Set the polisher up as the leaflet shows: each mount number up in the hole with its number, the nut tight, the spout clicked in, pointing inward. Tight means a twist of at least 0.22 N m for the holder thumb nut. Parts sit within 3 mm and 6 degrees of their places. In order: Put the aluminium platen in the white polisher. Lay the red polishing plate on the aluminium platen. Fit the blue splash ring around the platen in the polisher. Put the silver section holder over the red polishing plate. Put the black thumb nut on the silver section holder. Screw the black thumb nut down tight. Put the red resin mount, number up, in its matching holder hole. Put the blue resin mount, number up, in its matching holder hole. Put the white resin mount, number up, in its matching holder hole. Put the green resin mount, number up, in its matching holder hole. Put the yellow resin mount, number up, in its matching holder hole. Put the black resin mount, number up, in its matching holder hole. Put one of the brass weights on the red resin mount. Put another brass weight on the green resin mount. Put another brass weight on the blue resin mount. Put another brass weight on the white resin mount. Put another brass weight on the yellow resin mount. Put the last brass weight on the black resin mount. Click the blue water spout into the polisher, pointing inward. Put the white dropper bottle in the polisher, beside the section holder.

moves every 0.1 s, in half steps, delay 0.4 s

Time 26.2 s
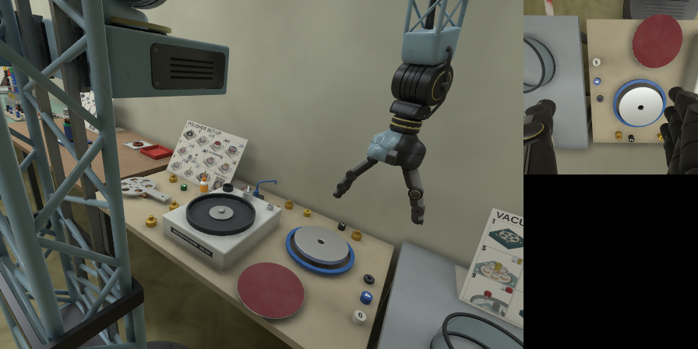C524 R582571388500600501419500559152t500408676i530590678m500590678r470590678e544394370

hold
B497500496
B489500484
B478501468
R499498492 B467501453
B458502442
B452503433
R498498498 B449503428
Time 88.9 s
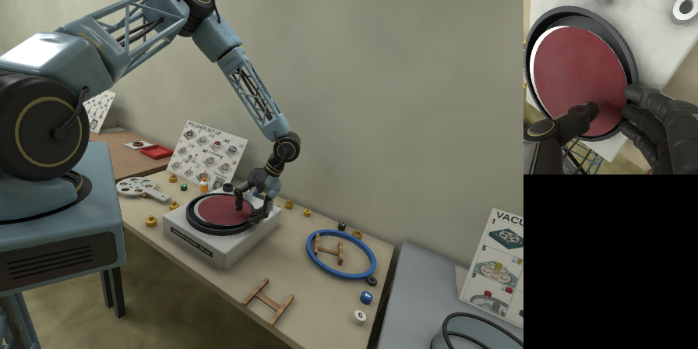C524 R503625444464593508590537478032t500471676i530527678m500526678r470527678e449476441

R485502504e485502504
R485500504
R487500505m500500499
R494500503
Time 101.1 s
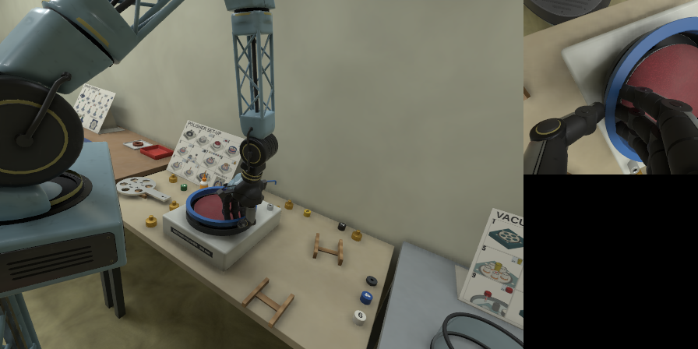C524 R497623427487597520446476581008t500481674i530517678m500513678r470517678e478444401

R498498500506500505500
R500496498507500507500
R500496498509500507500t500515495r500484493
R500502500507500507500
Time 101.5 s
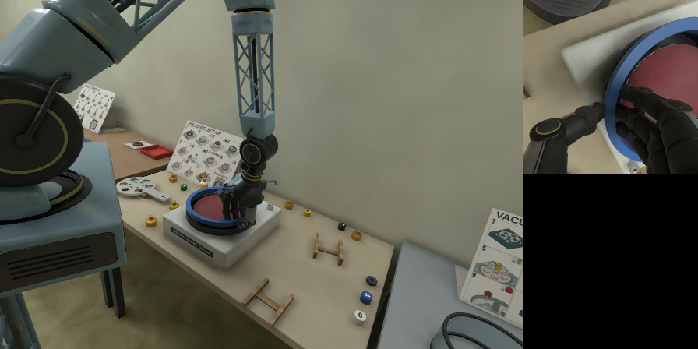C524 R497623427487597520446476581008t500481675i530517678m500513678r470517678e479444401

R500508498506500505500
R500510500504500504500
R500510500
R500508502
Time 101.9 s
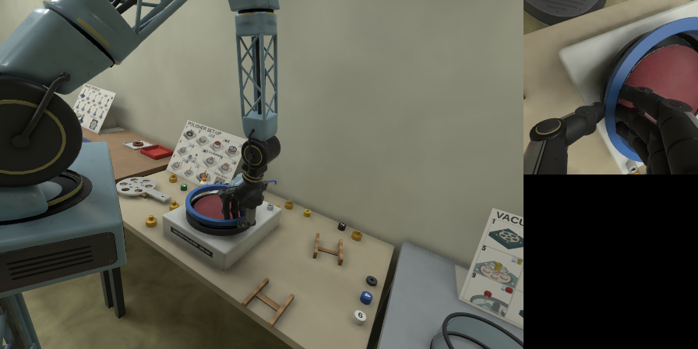C524 R497623427484596524446472580008t500481675i530517678m500513678r470517678e482445398

R498506504
R496502504
hold
hold
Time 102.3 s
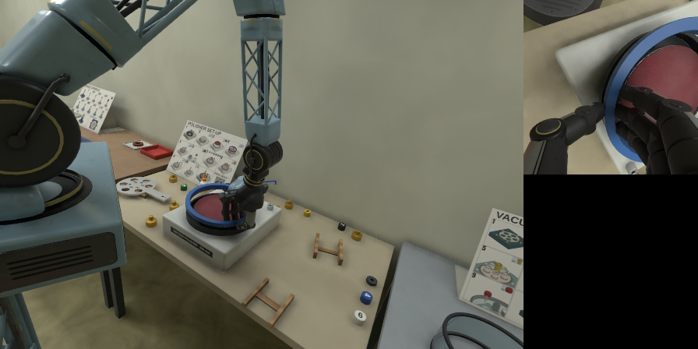C524 R496625427482595525447469579008t500481675i530517678m500513678r470517678e486447398

hold
R500500500500500498500t500508497i500493497m500494497r500492496
Rt500500501i500499500m500499500r500499500
R500498500500500500500t500499500i500501500m500501500r500501500
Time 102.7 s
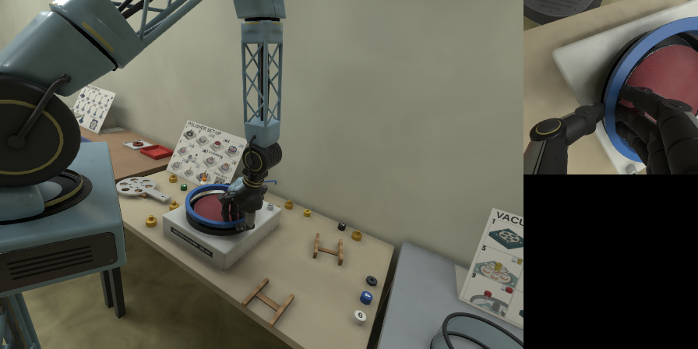C524 R496626428482595525447469579008t500481675i530517678m500513678r470517678e486447398

Rt500499500
Rt500500499i500501499m500501499r500501499
Rt500500499
Rt500500499i500501500m500501500r500501500
hold
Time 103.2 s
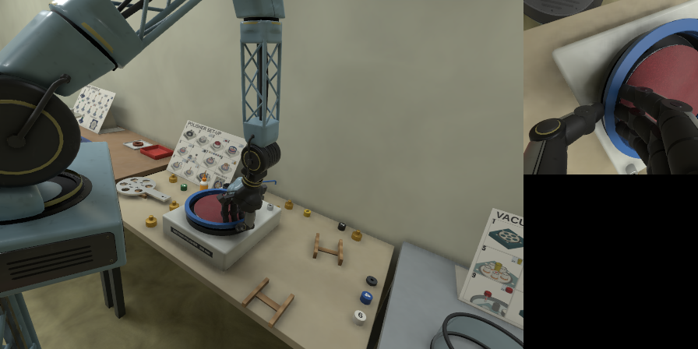C524 R496626428483595525447470579012t500479676i530519678m500514679r470518678e485447398

R500492500
R500476500
R498456500t500497500i500503500m500504500r500504500
R500440500t500492501i500507500m500511500r500507500
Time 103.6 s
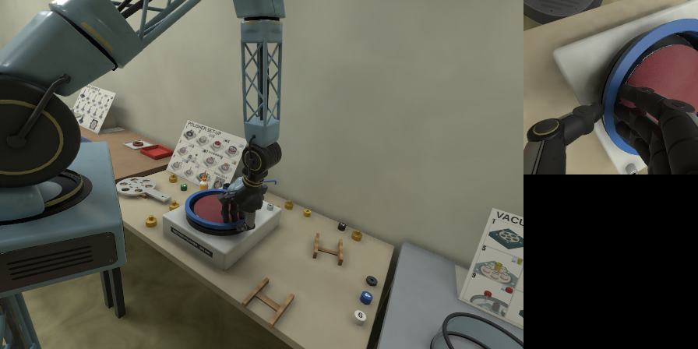C524 R496626428482595525447469579014t500478675i530519678m500515678r470519678e485447398

R500438500t500489501i500510500m500515500r500510500e445456488
R500448500m500512500e453464491
R500468500e470478495
Rt500498500e488492499
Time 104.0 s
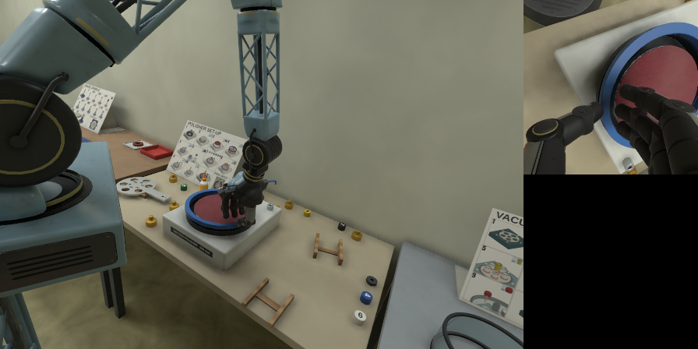C524 R496618428483595525447469579020t500476675i530522678m500519678r470523678e480441396

R500498500
hold
hold
R489500505500506500500t500498500i500502500m500502500r500502500
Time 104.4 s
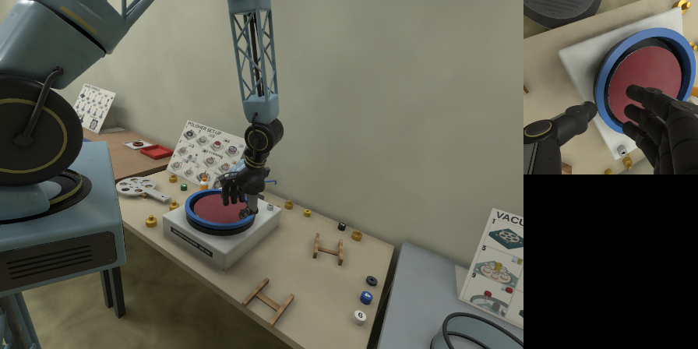C524 R496611428482595525447469579040t500468676i530530678m500530678r470530678e473436394

R477500512500514500500t500494500i500506500m500505500r500506500
R460500520498522498500t500491500i500509500m500508500r500509500
R447502526498528498500t500489500i500511500m500510500r500511500
R438502529496534498500t500488500i500511500m500511500r500511500e469490509
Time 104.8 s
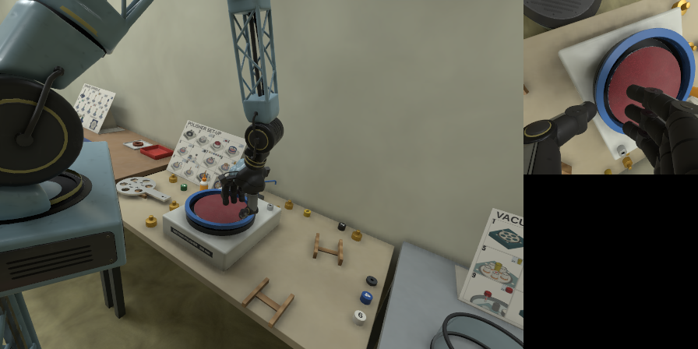C524 R495611428483595525448469580040t500467676i530530678m500531678r470530678e473436394

R436502533498536498500t500488500i500512500m500512500r500512500e465490510
R434500533498536498500t500490500i500509500m500510500r500509500
R434502533496536500500
R434500531496536500500
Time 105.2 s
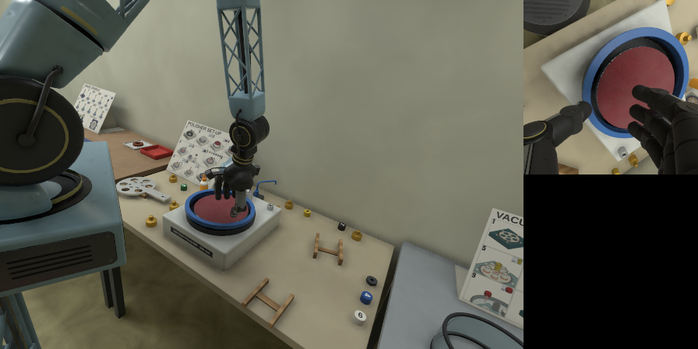C524 R487611432487596526461471587057t500459676i530540678m500539678r470540678e470435394

R436502533498536500500
R434500533498536500500
R434500533496536500500
R436500533496536500500
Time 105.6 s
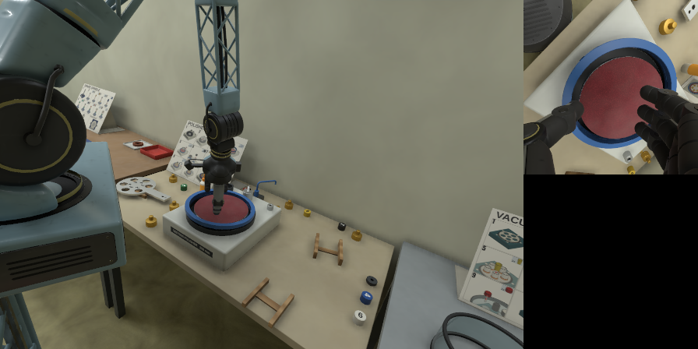C524 R475612439495596526484474595078t500448676i530550678m500550678r470550678e462433397

R436502533496536500500
R438506531498534500500
R445510528498530500500
R461526522498522498500
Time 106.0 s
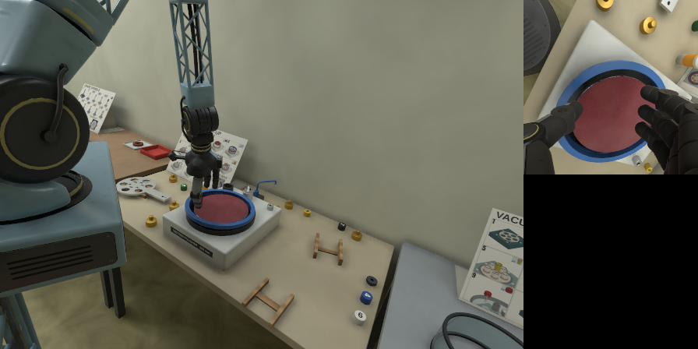C524 R460612446502597524512476596079t500448676i530550678m500550678r470550678e443433406

R478544516498514498500
R491550507500506500500
R500544502
R502526500
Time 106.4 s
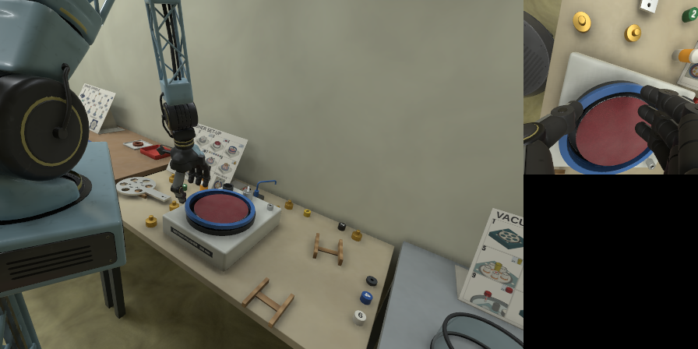C524 R449615452507598521532478592080t500448676i530550678m500550678r470550678e428435412

hold
hold
hold
hold
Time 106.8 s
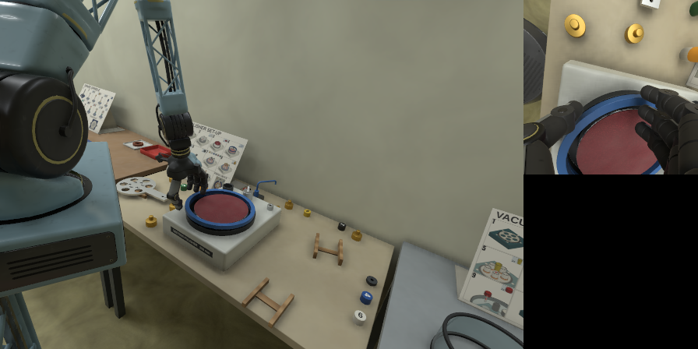C524 R448623452508598520535479591080t500448676i530550678m500550678r470550678e423442420

R508500503
R514500504
R514502504
R510502503
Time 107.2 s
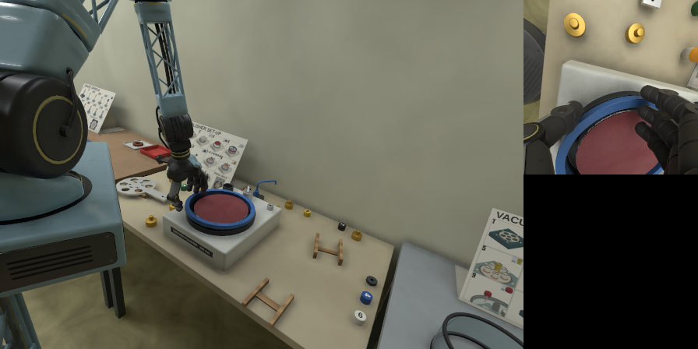C524 R448624453508598520535478591080t500448676i530550678m500550678r470550678e422443421

R506502503
R506502503
R500496500498502500500
R492488497498504502500
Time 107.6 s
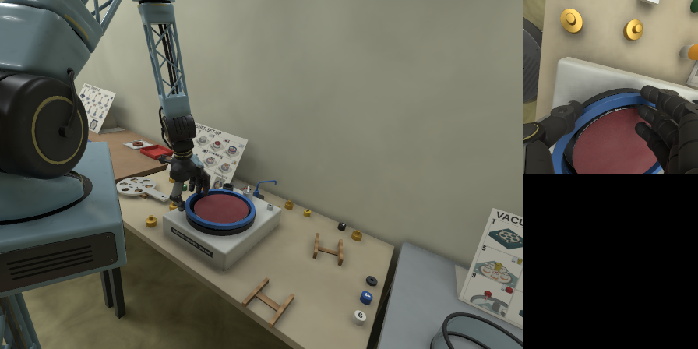C524 R450624453508598520535478591080t500448676i530550678m500550678r470550678e424444422

R492476497496506502500
R496470496494508503500
R498466500492508503500
R500466500491508505500
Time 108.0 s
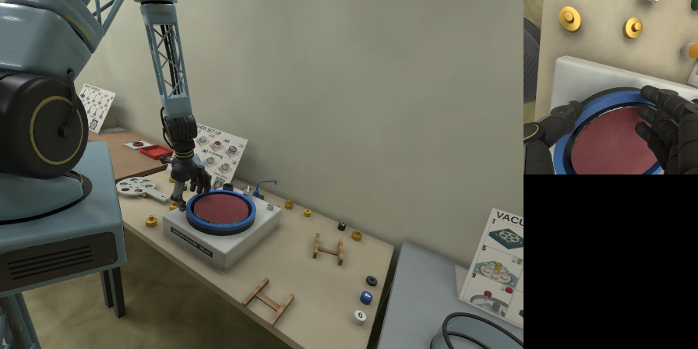C524 R450623454508598519536479591080t500448676i530550678m500550678r470550678e426443421

R498464502491508505500
R500468500494508503500
R500480498496504504500
hold
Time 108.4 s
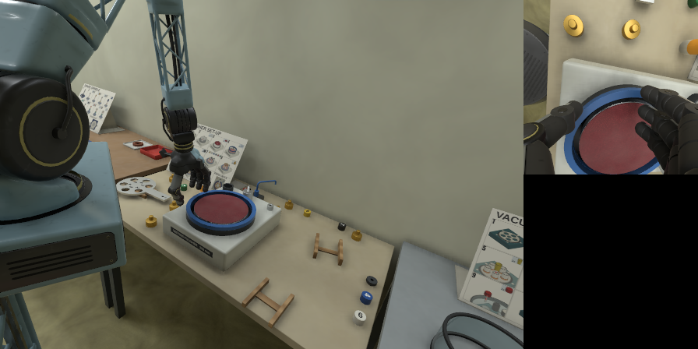C524 R450618453507599515541483590080t500448676i530550678m500550678r470550678e433438415

hold
R500500500500500500500
R498500500
hold
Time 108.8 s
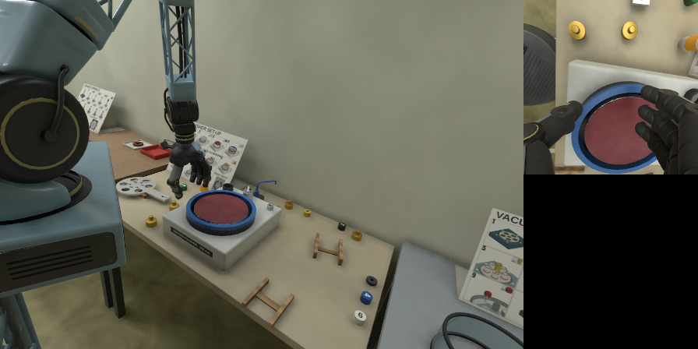C524 R449612453505599511544488589080t500448676i530550678m500550678r470550678e446434407

Ri500501500r500501500
R491502509t500496500i500504500m500504500r500504500
R475508523498502500500t500492500i500508500m500507500r500508500
R455516541498504502500t500489500i500510500m500510500r500510500
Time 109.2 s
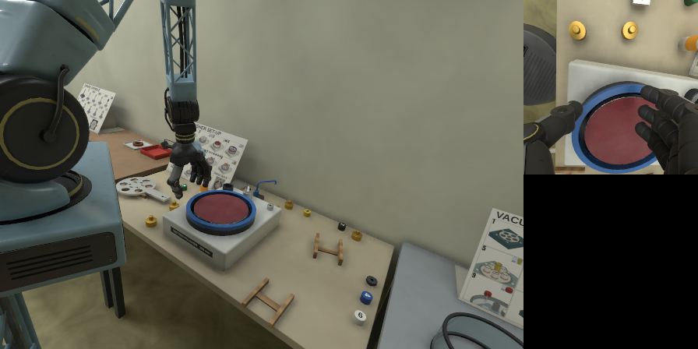C524 R449612453506599511544488589080t500448676i530550678m500550678r470550678e446434407

R440522556498504502500t500488500i500512500m500511500r500512500
R430526567498504502500t500488500i500512500m500512500r500512500
R422528572496506502500t500488500i500512500m500512500r500512500
R419530576496506502500t500487500i500512500m500512500r500512500e472546555
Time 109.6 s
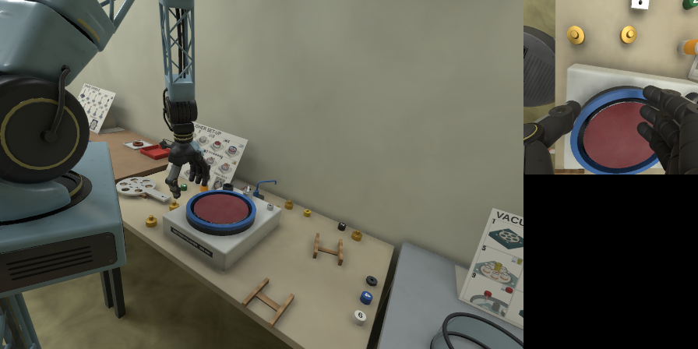C524 R446613456505599510545489589088t500443676i530555678m500555678r470555678e445435409

R419528576498506502500t500489500m500509500e468548553
R417528575498506502500t500492500e472550551
R419528574498506504500t500496500e489556549
R419530576498504504500t500499500
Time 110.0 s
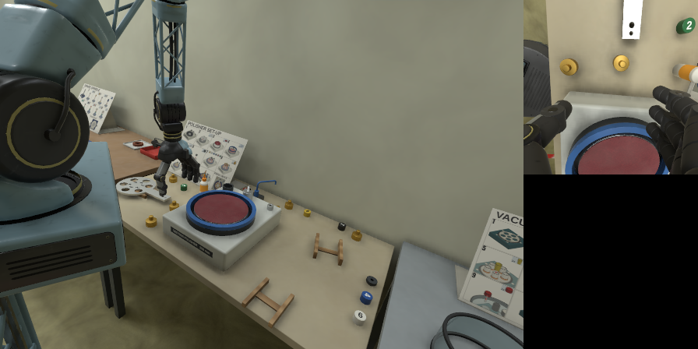C524 R432619469504600507549492587116t500430676i530569678m500569679r470569679e441443418

R423530576498504502500
R419528576498506502500
R417528573498506504500
R421530574500506504500e483570544
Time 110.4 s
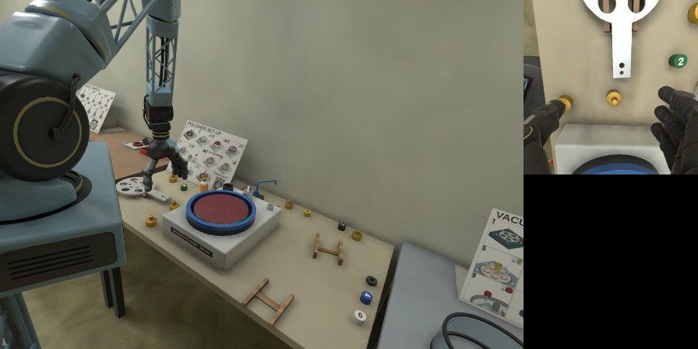C524 R415625484503600504552495585131t500421676i530575678m500576679r470575679e437453429

R421530574500506502500e477572544
R422528572500504502500e467570541
R424526568498504502500e468570537
R440522556500504502500e487564529
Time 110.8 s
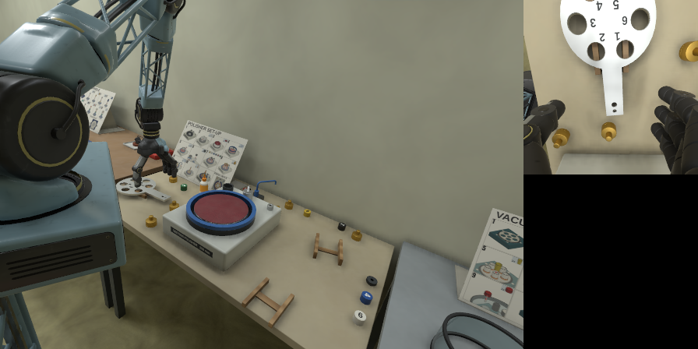C524 R399630499501600501556498583131t500421676i530575678m500576679r470575679e433466438

R457516542500504502500
R477508524
hold
R498500500
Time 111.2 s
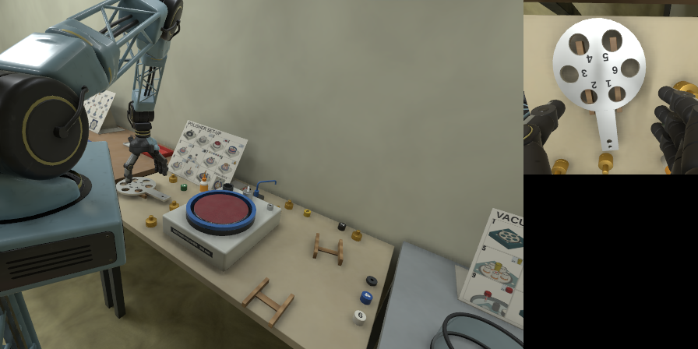C524 R384636513500600499559501581131t500421676i530575678m500576679r470575679e428481447

hold
hold
R496522496
R495544493
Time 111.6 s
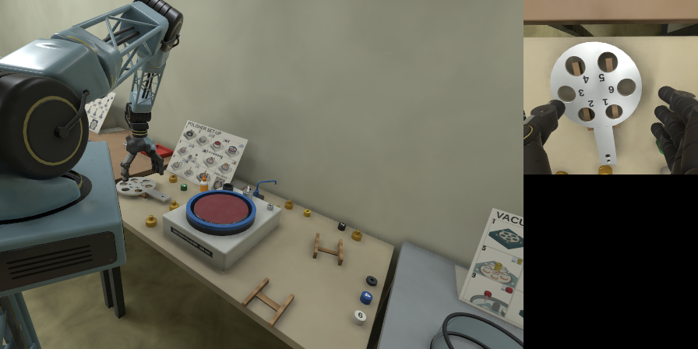C524 R379638518500600499560501580131t500421676i530575678m500576679r470575679e427488450

R495556493
R498548500
R500538498e489526509
R500526500
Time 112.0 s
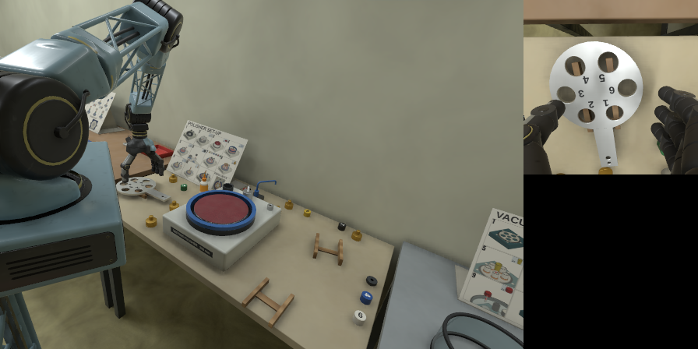C524 R379640517500600499560501580131t500421676i530575678m500576679r470575678e427489450

R498514500
hold
hold
Rt500503500i500499500r500499500
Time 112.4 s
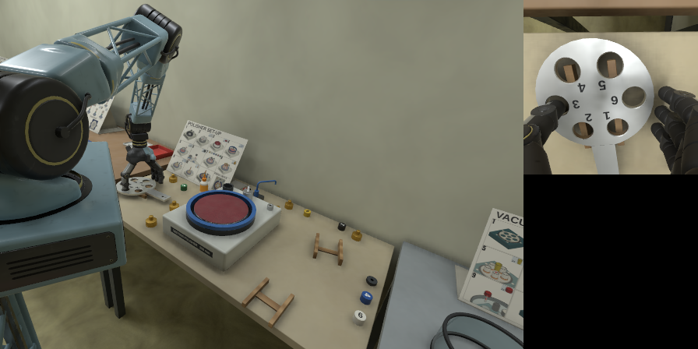C524 R378650517500600499560501580131t500421676i530575678m500576679r470575678e425496453

Rt500506500i500496500m500497500r500496500
hold
Ri500496500r500496500
Rt500502500i500496500m500497500r500496500
Rt500502500i500496500m500497500r500496500
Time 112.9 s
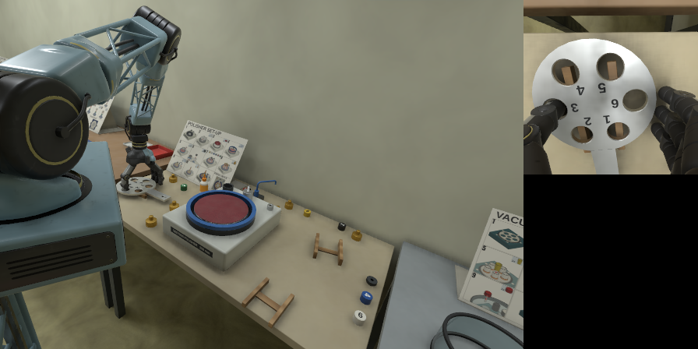C524 R378651517500600499560501580130t500423676i530575678m500576679r470575678e424497453

Rt500497500i500496500m500497500r500496500
Ri500496500m500497500r500496500
Ri500501500m500496500r500496500
Ri500501500r500496500
Rm500501500r500496500
Rr500496500
